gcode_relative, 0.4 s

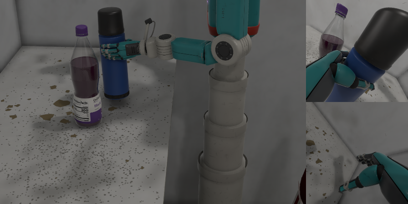R 390 -142 355, 0 0 -100, 100 0 0, 63, tips 10 -8 81, 14 69 82, 3 70 83, -8 70 80, -19 69 68. L 342 22 189, 69 -70 -17, -71 -70 0, 63, tips 9 6 81, 14 -70 81, 2 -71 81, -9 -71 80, -19 -68 68. Camera 119 1361 740, 7 -87 -48, -100 -8 -1

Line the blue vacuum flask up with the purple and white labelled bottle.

T1 G91 G1 X-0.1 Y-0.3 Z0.0
T2 G91 G1 X39.7 Y0.1 Z-0.8 A0.0 B-0.1 C16.9 S52.0
T2 M100 (thumb) -0.3 -1.0 -1.2
